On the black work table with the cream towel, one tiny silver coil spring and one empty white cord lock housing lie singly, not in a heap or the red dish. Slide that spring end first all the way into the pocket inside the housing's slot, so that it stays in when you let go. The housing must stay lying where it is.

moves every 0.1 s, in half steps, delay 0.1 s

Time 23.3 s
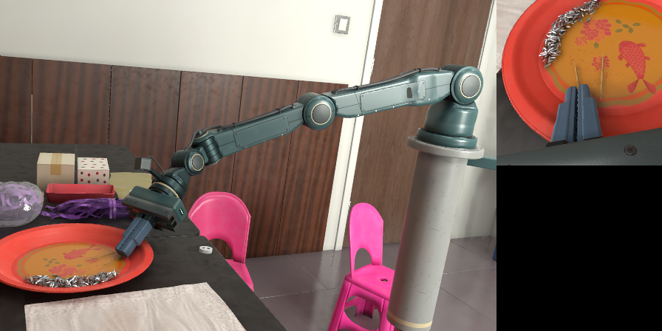C514 R453598456460560430413499549001

R500466500
R505464505500498502500
R514474509503498505500
R515476513506500507500
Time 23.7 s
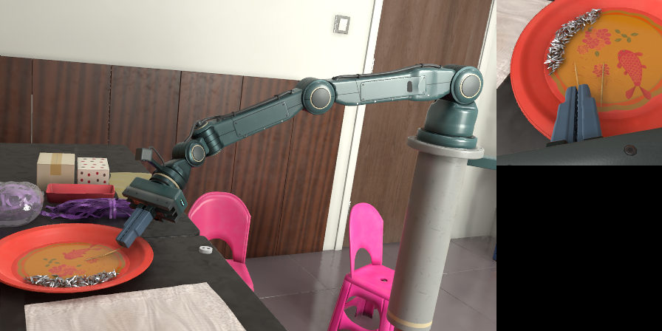C514 R454592456460559430413498549001

R517474511506500509500
R520480514507500511500
R530490522507500515500
R540498530510500518500
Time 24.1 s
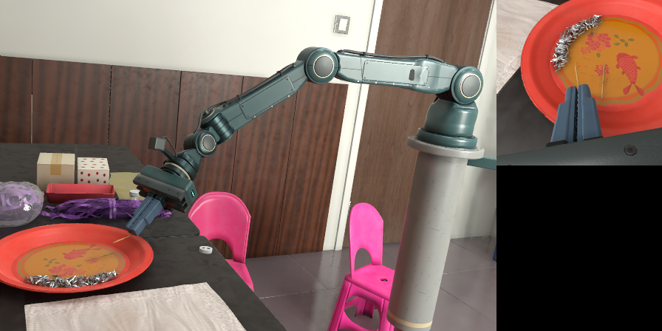C514 R458587459455559433413490548001

R547500536513498522500
R554500541514498526500
R560502546517500529500
R564504549517500531500
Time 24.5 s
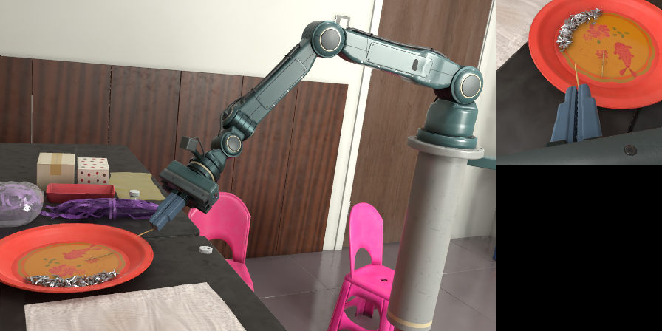C514 R469587467446556438416470546001

R566502548517498531500
R567502552518500533500
R569502552518500533500
R567504550518498533500
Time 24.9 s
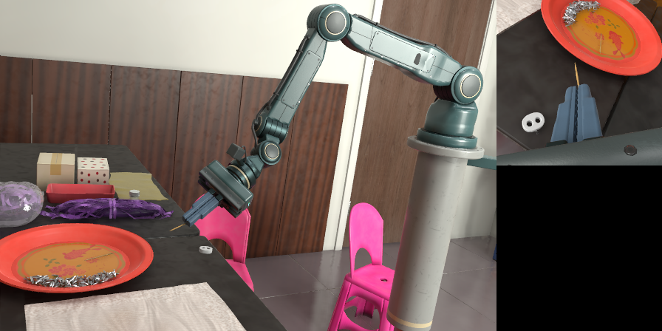C514 R483587478433550445427445540001

R564506549518498533500
R552518537515500529500
R539530528514500526500
R524538517510500518500
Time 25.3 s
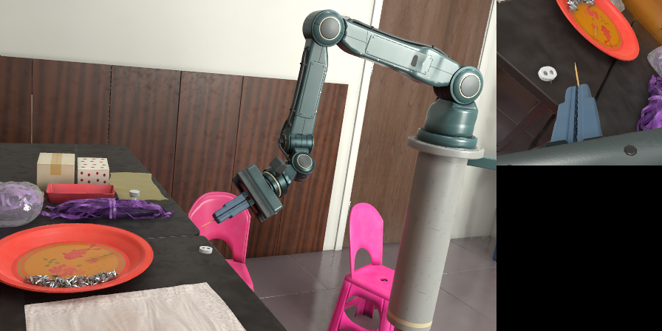C514 R495590487423540450441426532001

R512538508
R502534498
R499526496
R499516496
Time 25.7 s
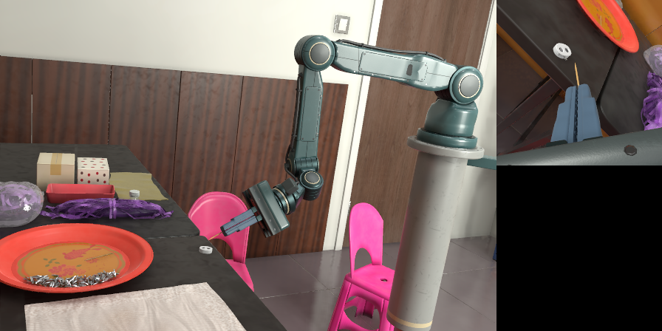C514 R498597489421537451445422529001

R500506498
hold
hold
hold
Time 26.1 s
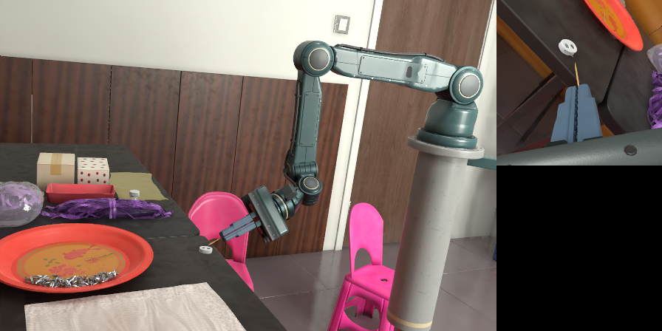C514 R498599489421537451445422529001

R499500496
R500500492
R500500492
R501500494
R499500496
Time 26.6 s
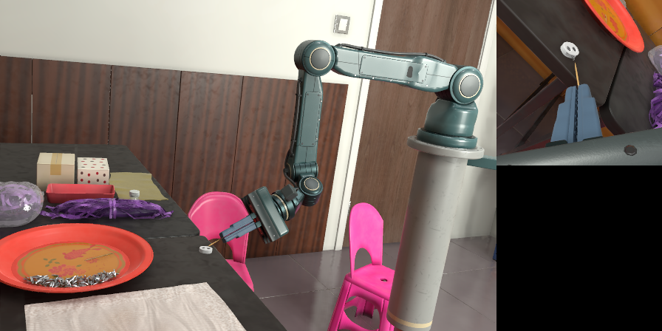C514 R498599487421537451445422529001

hold
hold
hold
R500500498
R499500494
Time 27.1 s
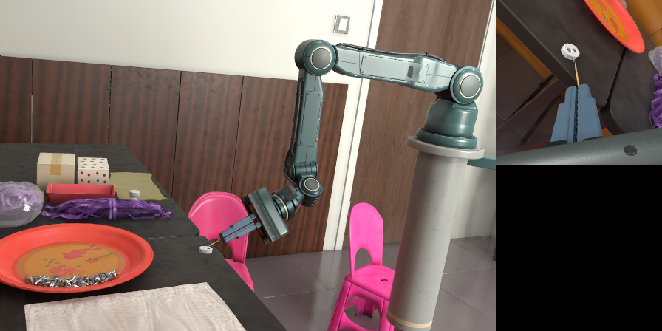C514 R497599487421537451445422529001

R498500492
R499500494
R499498494
R499498494
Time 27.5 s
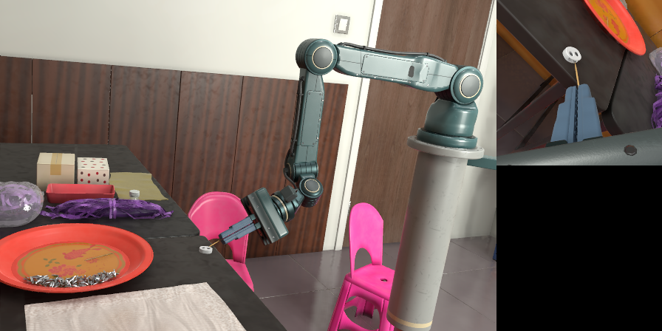C514 R497599485421537451445422529001

hold
hold
hold
R500502498
R501502496
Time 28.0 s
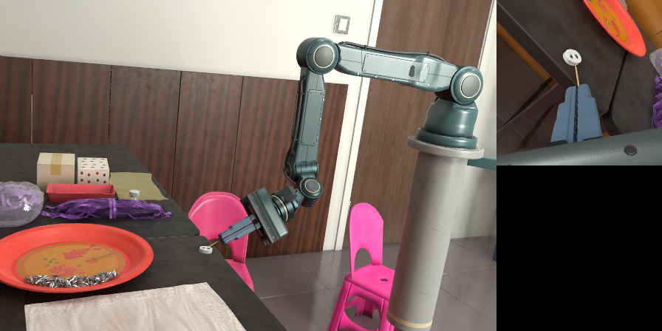C514 R497599485421537451445422529001

R501502496
R499500496
hold
hold
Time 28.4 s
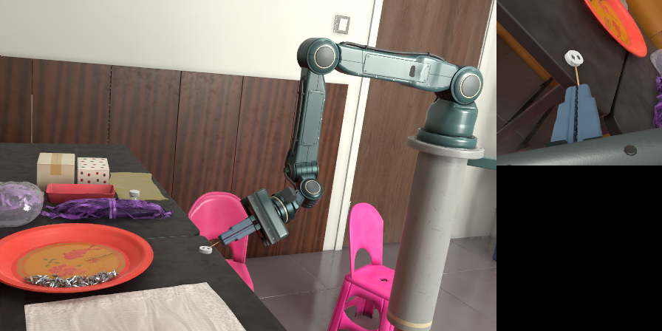C514 R497599484421537451445422529001

hold
R501500504
R502500510
R503500514
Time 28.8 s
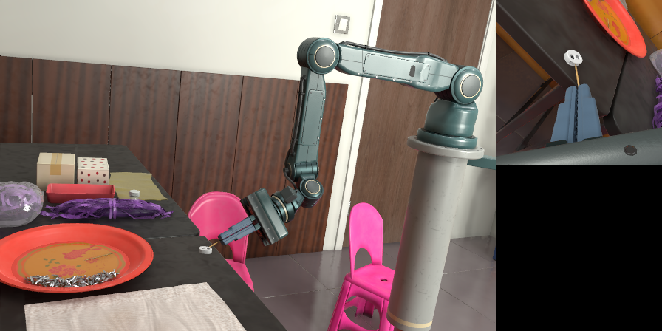C514 R497599485421537451445422529001

R501498514
R501492512
R502486508
R498478502
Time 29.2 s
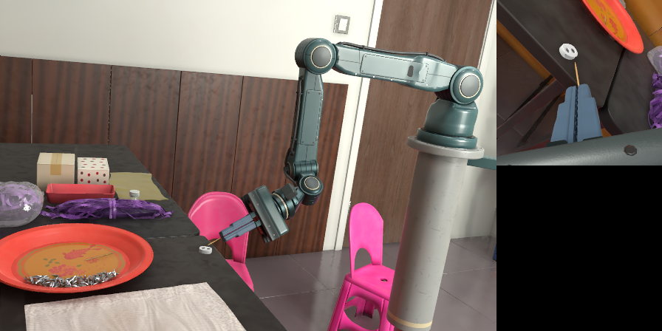C514 R498597487421537451445422529001

R494474499
R495482497
hold
R500500500
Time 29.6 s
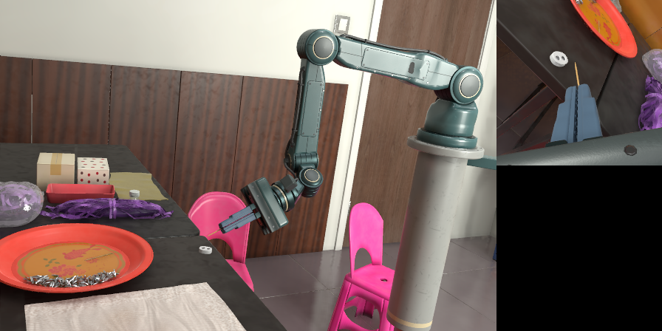C514 R497593487421537451445422529001

hold
R498498498
R492482492497498497500
R480466484496498493500
R463468472492498483500
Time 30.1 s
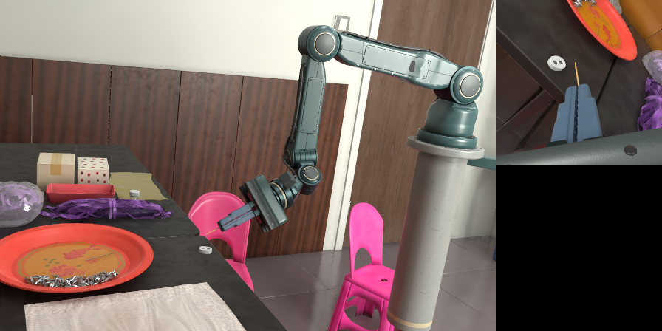C514 R495590485422538450443424530001

R446482461489498478500
R439494457488498474500
R436496455487498472500
R438498455486496473500
